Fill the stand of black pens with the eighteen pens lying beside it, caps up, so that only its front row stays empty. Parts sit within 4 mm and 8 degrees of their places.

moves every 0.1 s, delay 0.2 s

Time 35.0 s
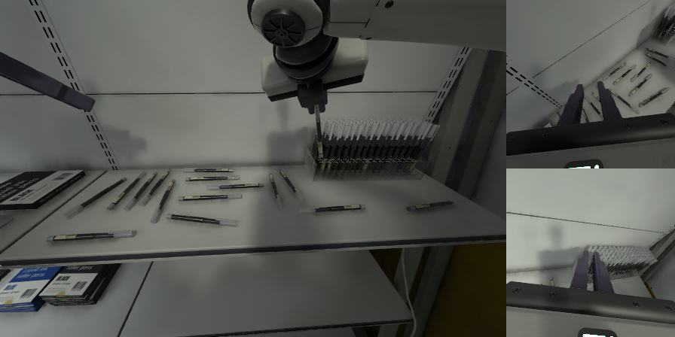C531 R535521353541549576591475467009e576498274 L421516338538567563586500448030e368536271 E513531

R498502499499499501500
R500501500499500503500
R504500501498500506500
R511500503496500511500
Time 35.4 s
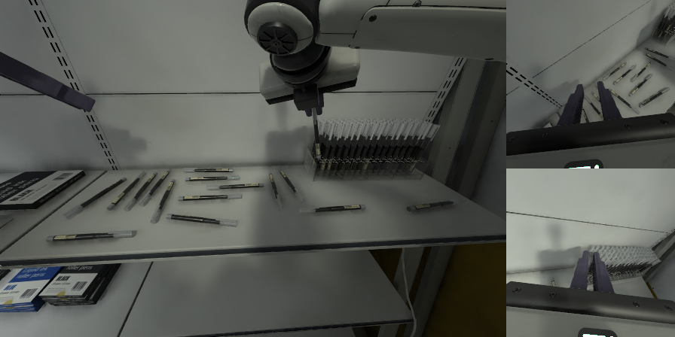C531 R534522354541550576591475468009e575499275 L421516338539567563586500448030e368536271 E513531

R518501506495500516500e524506495
R519505506495500517500
R516509503497499514500
R509512501499500507500
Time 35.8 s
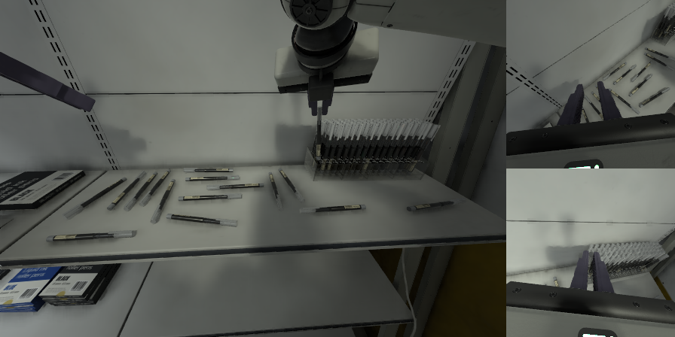C531 R539522356533559573594488468009e582501274 L421516338539567563586500448030e368536271 E513531

R502515500499500502500
R499515500
R500514500
R500508500
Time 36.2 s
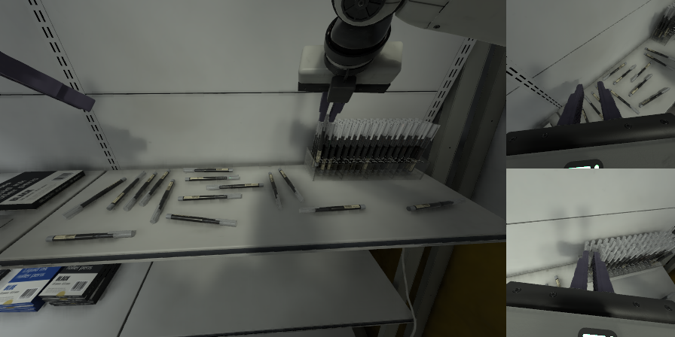C531 R543527356524566572595499469009e589505273 L421516338539567563586500448030e368536271 E513531

R500507500
hold
hold
R501504502498500501500
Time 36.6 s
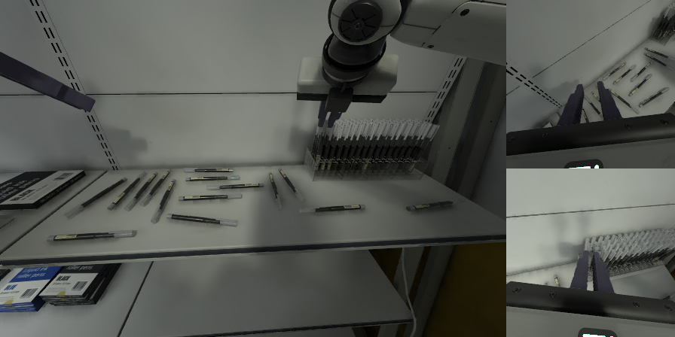C531 R543530356525564572595499469009e590507274 L421516338539567563586500448030e368536271 E513531

R502502502497500502500
R503502502
R503502502
R502502503
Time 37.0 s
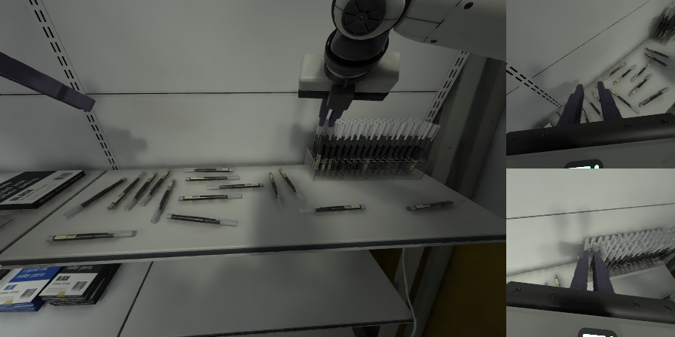C531 R543529356524566571595500469009e590507273 L421516338539567563586500448030e368536271 E513531

R501502504
R499502503
R497502501
R497502499
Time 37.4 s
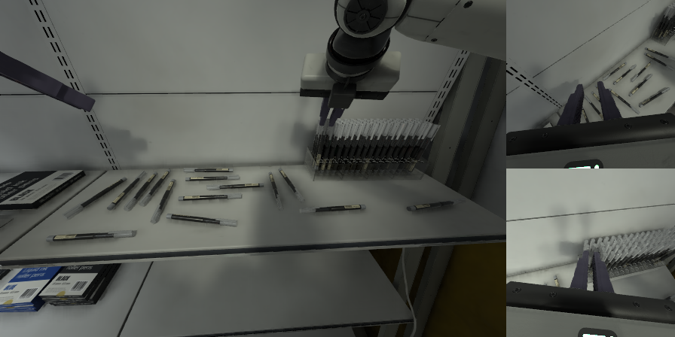C531 R544529358523566571595500469009e590507273 L421516338539567563586500448030e368536271 E513531

R498502497
R498504497500500500500
R499507498
R499507500500500500500
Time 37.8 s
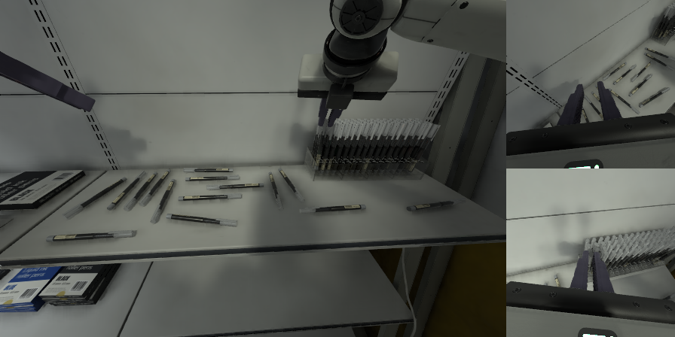C531 R543529357524566571595499469009e590507274 L421516338539567563586500448030e368536271 E513531

hold
hold
R501504501497500501500
R502502501497500502500
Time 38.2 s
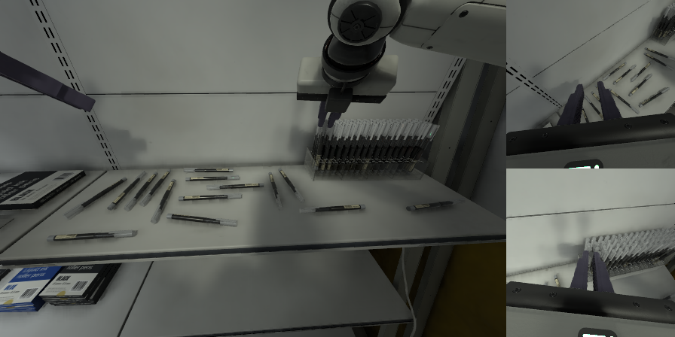C531 R543530356525564573595499468009e590507274 L421516338539567563586500448030e368536271 E513531

R500502503
R499502504
R499502504
R501502504
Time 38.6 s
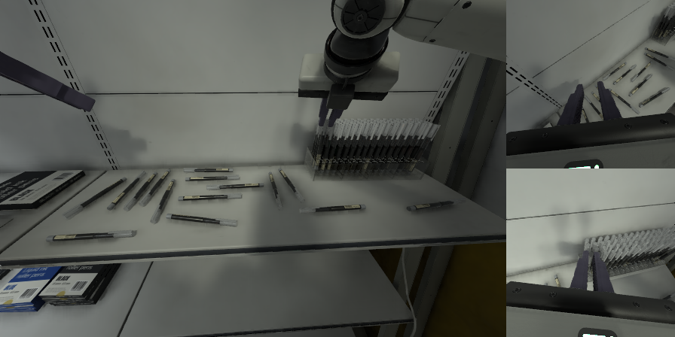C531 R543529357524566571595500468009e590507274 L421516338539567563586500448030e368536271 E513531

R503502502
R504502499
R502502497e503497497
R499502497
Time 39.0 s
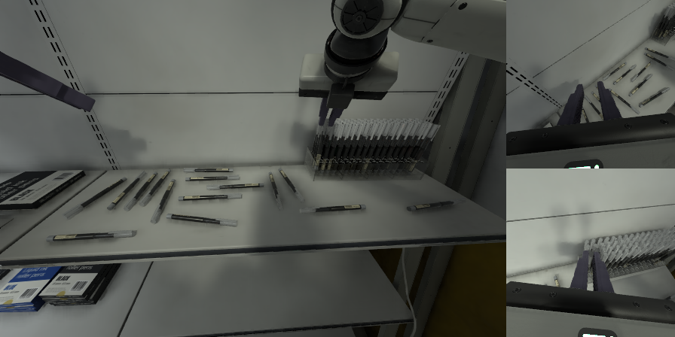C531 R544529357524566571595500468009e590507274 L421516338539567563586500448030e368536271 E513531

R497504498499500499500
R496506499500500498500
R497507500
hold
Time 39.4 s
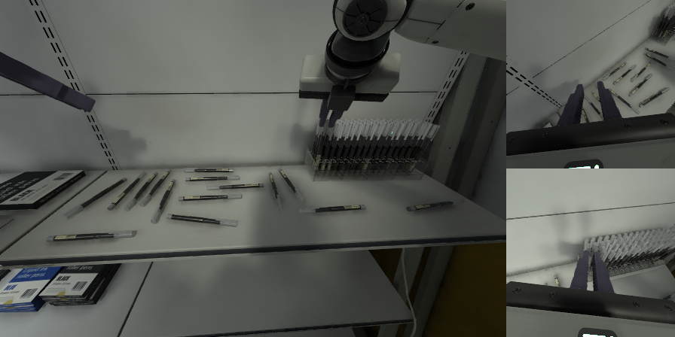C531 R543530356524566571595499468009e591506273 L421516338539567563586500448030e368536271 E513531

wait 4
R499499500
hold
hold
hold
R499499500500499501510
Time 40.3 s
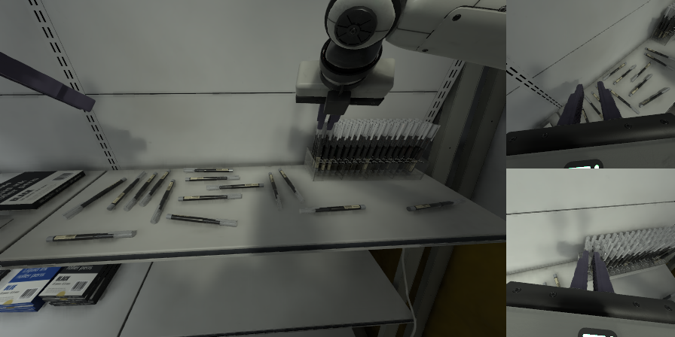C531 R543531356525566571595498468009e590507273 L421516338539567563586500448030e368536270 E513531

R499499500500499501507
R500500500
hold
hold
hold
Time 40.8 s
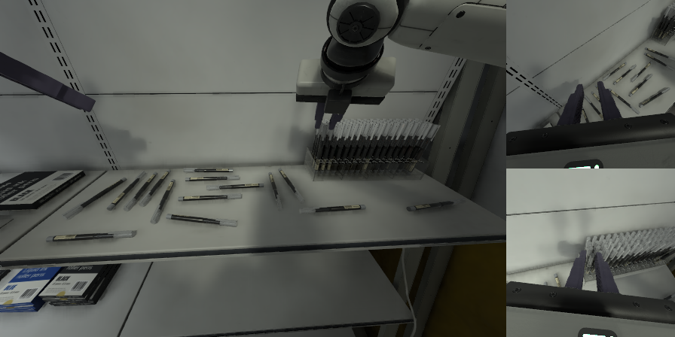C531 R543531356524566571595499469019e590507273 L421516338539567563586500448030e368536270 E513531

hold
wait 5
R500501500
hold
hold
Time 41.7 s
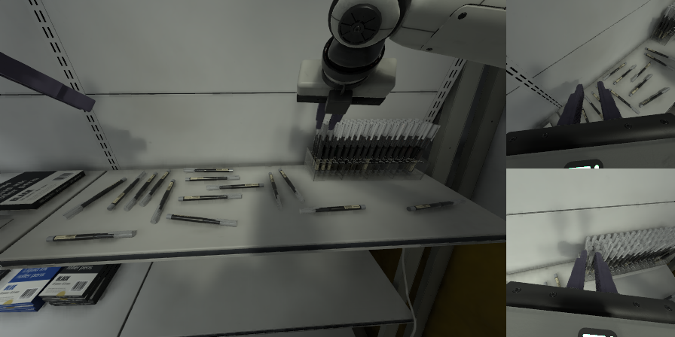C531 R543531356524566571595499469016e590507273 L421516338539567563586500448030e368536270 E513531

hold
R498493493
R497487486502499501500
R506488483509495508500
R520495482515491515508
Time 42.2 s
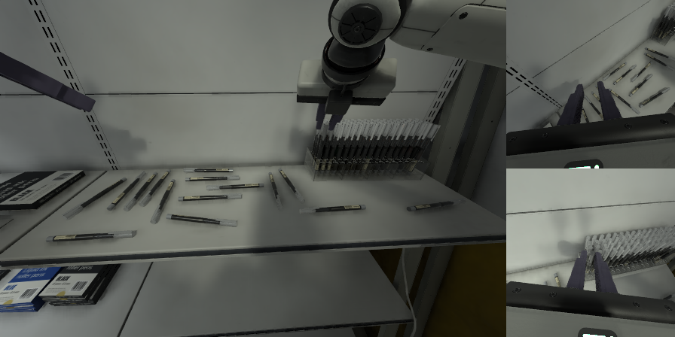C531 R542530355524566571595499469016e590506273 L421516338539567563586500448030e368536270 E513531

R540505483512492519500
R552513484503496520500e560537451
R557518485494502519500
R558520485487507517500
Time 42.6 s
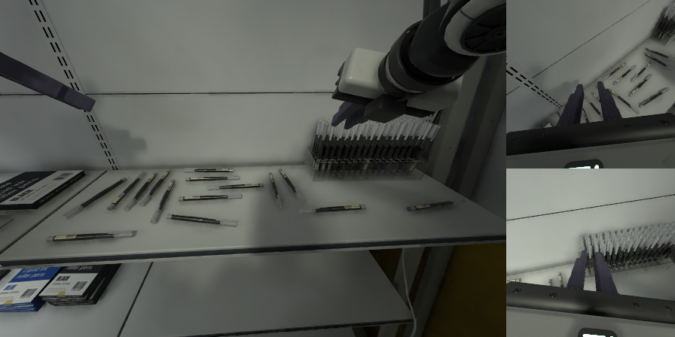C531 R551528348505556583596521480016e611515261 L421516338539567563586500448030e368537270 E513531

R558522485482511515500
R557522485479514513500
R555522486477516512500
R553522486476518511500e498496502
